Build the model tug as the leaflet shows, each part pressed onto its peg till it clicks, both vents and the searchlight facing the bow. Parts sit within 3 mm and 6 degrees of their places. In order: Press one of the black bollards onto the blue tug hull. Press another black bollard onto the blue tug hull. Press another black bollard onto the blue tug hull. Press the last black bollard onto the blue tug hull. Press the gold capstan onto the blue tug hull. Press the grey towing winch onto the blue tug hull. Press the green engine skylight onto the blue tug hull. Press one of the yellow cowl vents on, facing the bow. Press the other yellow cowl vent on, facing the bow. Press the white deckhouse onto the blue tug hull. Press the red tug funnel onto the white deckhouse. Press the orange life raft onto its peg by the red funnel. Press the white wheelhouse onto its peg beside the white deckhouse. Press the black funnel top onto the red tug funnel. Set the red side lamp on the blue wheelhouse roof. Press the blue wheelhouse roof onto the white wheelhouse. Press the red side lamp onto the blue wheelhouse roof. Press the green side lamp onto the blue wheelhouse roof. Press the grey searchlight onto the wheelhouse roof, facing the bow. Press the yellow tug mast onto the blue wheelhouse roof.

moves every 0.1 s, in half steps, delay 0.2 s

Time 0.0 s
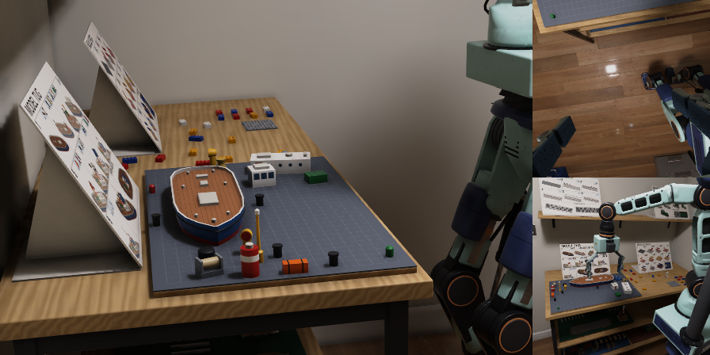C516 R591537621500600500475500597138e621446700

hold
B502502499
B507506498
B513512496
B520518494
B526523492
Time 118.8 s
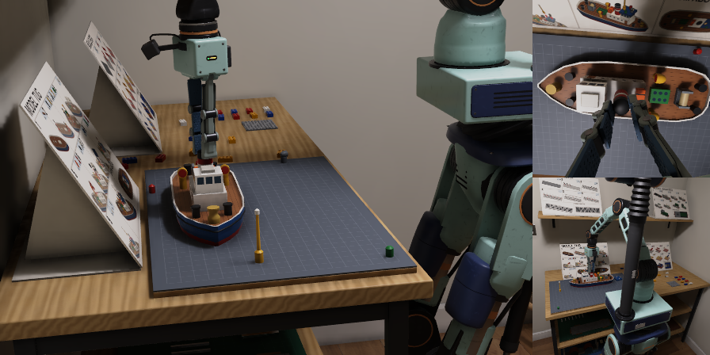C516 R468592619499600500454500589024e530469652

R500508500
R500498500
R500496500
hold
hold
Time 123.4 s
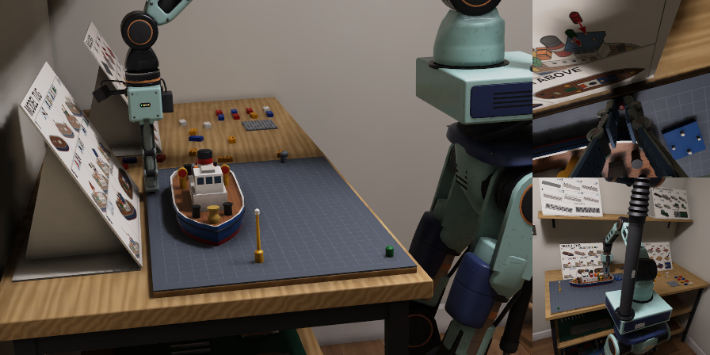C516 R440616654500600500487500599011e510495665

hold
hold
R500480500
R502458502
R515440513
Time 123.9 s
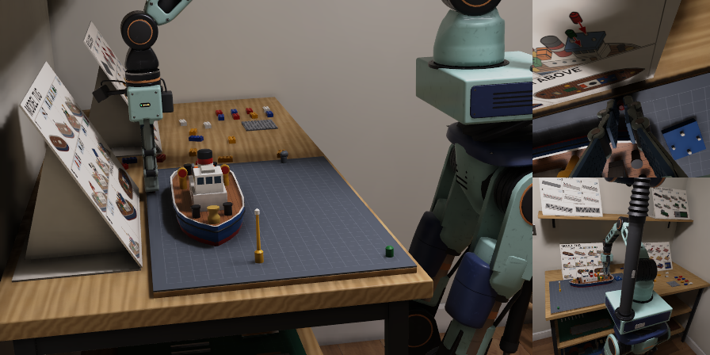C516 R440616654500600500487500599011e510495665

R530438526502500500500
R548454541502500500500
R558474551504500499500
R564496558504500499500
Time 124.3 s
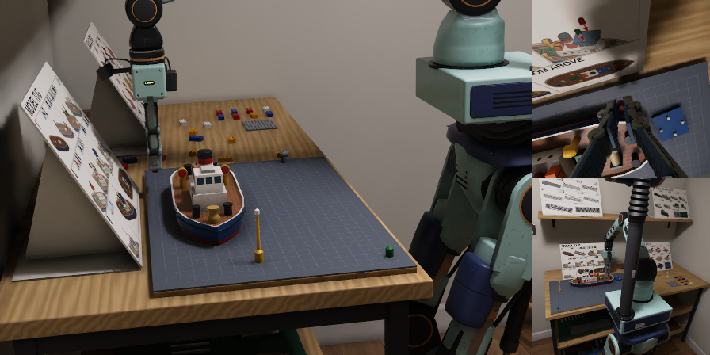C516 R443605657499600501487499599011e515485666

R563510556
R548528543502500500500
R530540526
R515542511
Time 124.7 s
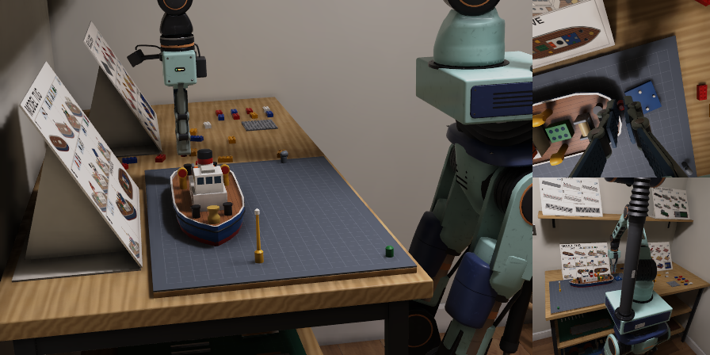C516 R456603668499600503486497599011e523475671

R505530503
R500514500
hold
hold
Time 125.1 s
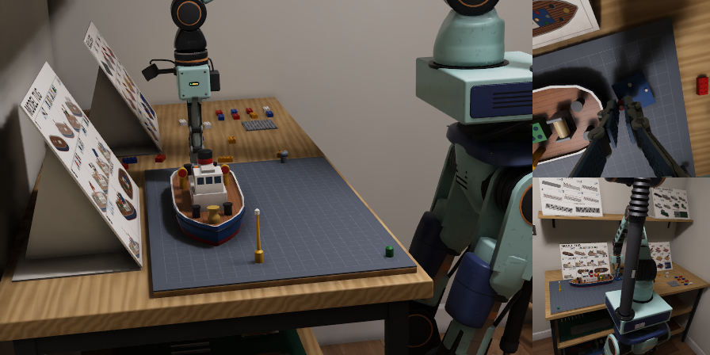C516 R461610672499600503486497599011e521477672

R500506500502500500500
R500512502
R500510502
R500504502
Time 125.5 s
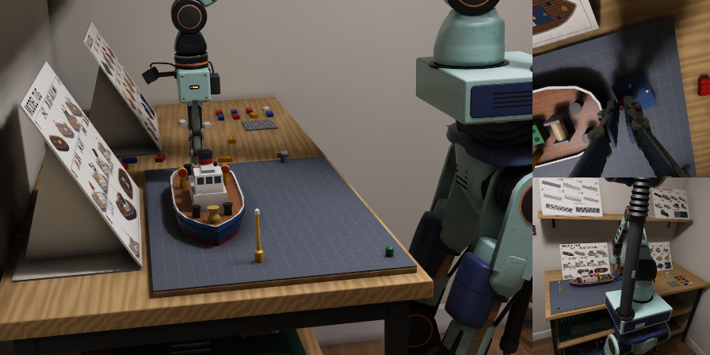C516 R461612672499600504486496599011e521477672

hold
hold
R499500504
R499496506
hold
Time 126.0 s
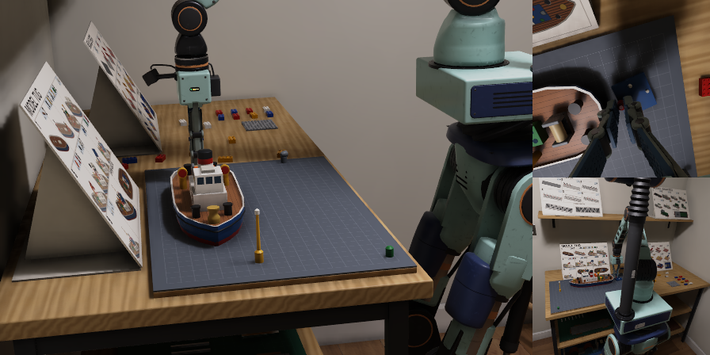C516 R461613672499600504486496599011e520478672

R500500502
R500506500
R500510500
R500508500
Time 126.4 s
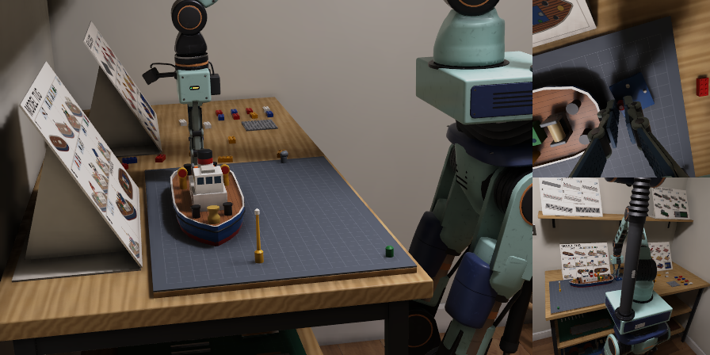C516 R461612673499600504486496599011e521478672

hold
hold
hold
R500504500
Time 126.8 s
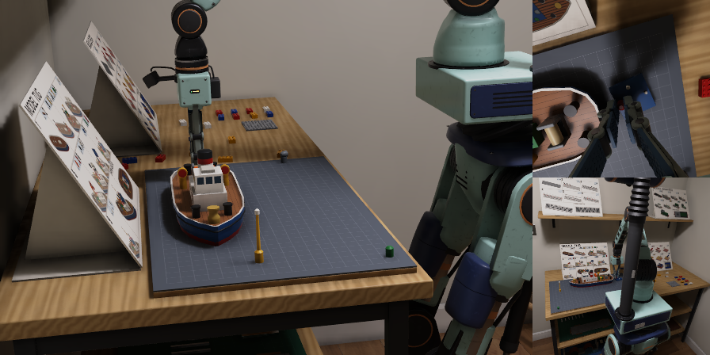C516 R461614673499600504486496599011e520478672

R500506500
hold
hold
R498478502
R496458511
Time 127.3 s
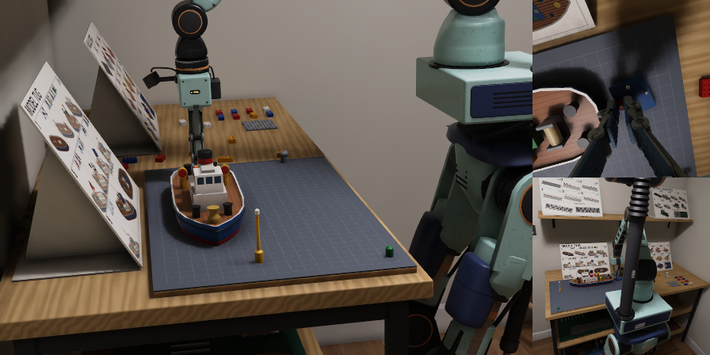C516 R461614673499600504486496599011e520479672

R488468531
R484496549
R484514547
R490518529
